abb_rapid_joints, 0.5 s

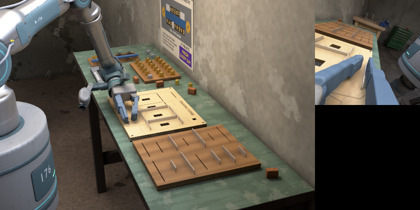R joints -70 70 86 -40 88 -18, 321 340 18, 38 -86 -34, -91 -41 4, 13. Torso joints 268. Base. Camera 586 -912 651, -12 90 -42, 99 11 -3
MoveAbsJ [-70.5,69.9,85.9,-40.3,88.4,-18.3], vmax, fine, tool0;
g_MoveTo 13.0;
Set_torso [268.1];
Set_base [0.0,0.0,0.0];

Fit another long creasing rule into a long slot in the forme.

MoveAbsJ [-70.6,69.2,86.4,-40.2,88.6,-18.4], vmax, fine, tool0;
